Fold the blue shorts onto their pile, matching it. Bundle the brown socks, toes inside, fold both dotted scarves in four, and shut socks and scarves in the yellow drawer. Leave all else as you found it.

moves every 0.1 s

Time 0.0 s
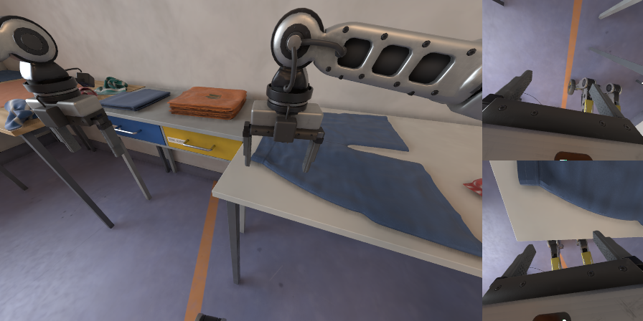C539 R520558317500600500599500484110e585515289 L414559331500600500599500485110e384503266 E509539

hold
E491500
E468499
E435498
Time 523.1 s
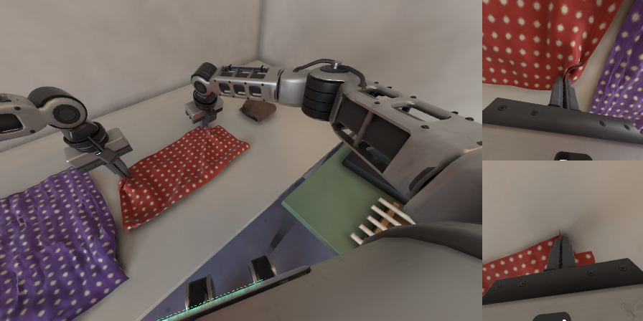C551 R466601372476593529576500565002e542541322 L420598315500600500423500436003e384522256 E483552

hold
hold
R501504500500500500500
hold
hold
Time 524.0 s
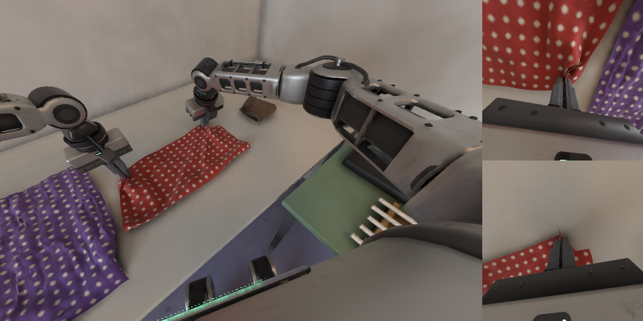C551 R467598372477594527576500565002e542539323 L420598315500600500423500436003e384522256 E483552

R507481496498500498500
R509481496498500498500e507486503
R510482496497500498500
R511484494497501498500
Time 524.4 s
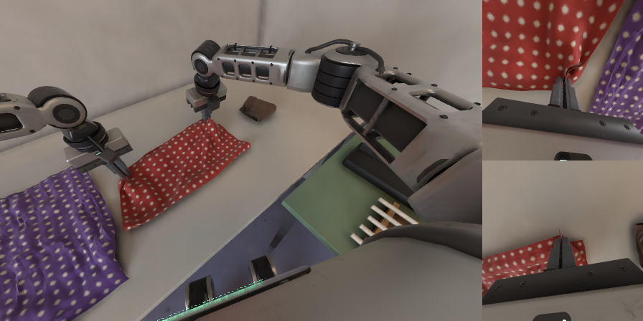C551 R471590370480595523576500565002e545534324 L420598315500600500423501436003e384522256 E483552

R512486493497501497500
R515486492497502497500
R518487489497503497500
R521488488496504496500
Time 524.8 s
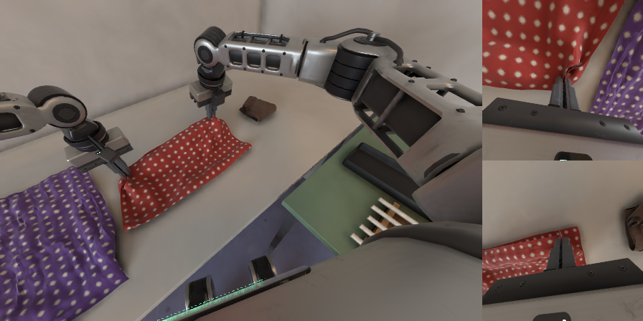C551 R477585365484597519578501563002e551531324 L420598315501600501423501436003e384522256 E483552

R523488487496504496500
R523490488496505496500
R520493491497505495500
R516495496497505494500
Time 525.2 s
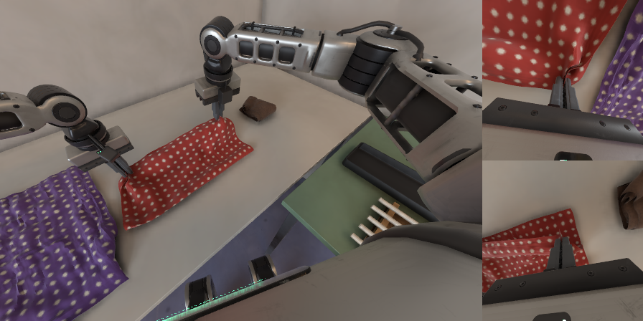C551 R483581358488599513581502559002e556529324 L421597316502600502423503436003e384522256 E483552

R510500502498504495500
R504506507499504496500
R499513511500505497500
R496518513500505497500
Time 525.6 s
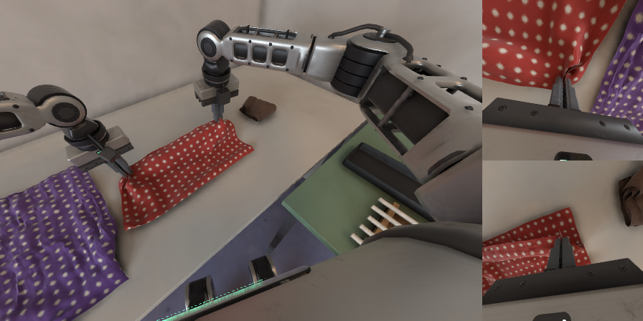C551 R482584360492599510584502554002e553530324 L421597316502600502423503436003e384522256 E483552

R494521513500504497500
R493521512501504498500e482505499
R494521510501504498500
R495520508501503499500
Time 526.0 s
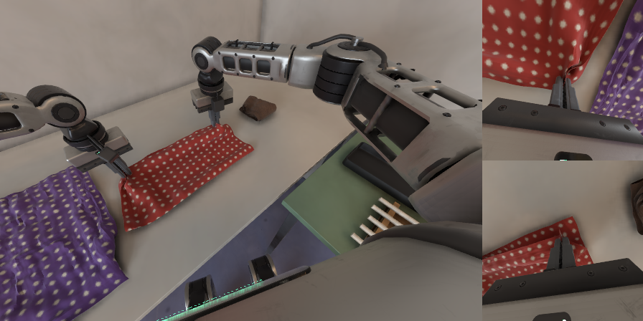C551 R479592363494599509586501551002e546532324 L420598315501600501423502436003e384522255 E483552

R495518506
R496515505501502499500 L498501498
R498512504
R499509503
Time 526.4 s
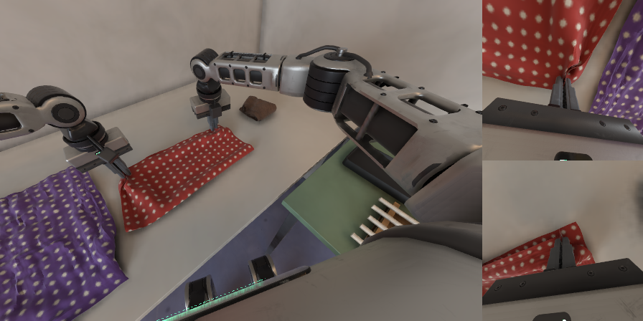C551 R477598365495599510587500549002e542536323 L420598315501600501423501436003e384522255 E483552

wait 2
R501501501
hold
R501501501501501500514
R502501500
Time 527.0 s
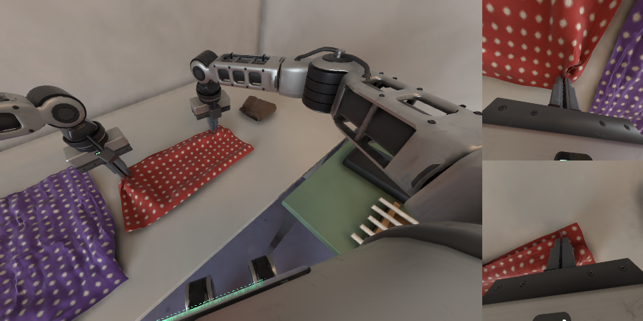C551 R476599365494599510587500549002e541536323 L420598315501600501423501436003e384522255 E483552

R503502499500500500528
R502502498
R502501498
hold
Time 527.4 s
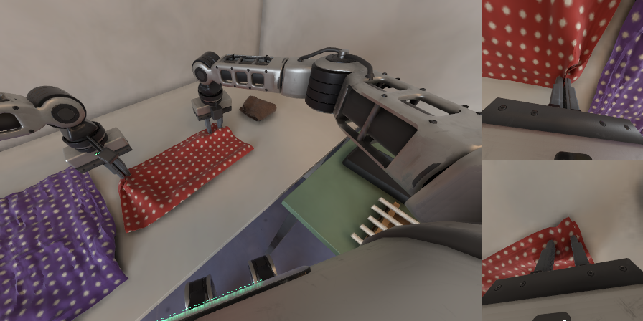C551 R478599364494599510587500549030e543537323 L420598315500600500423500436003e384522255 E483552

R500500499
hold
hold
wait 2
R500493500
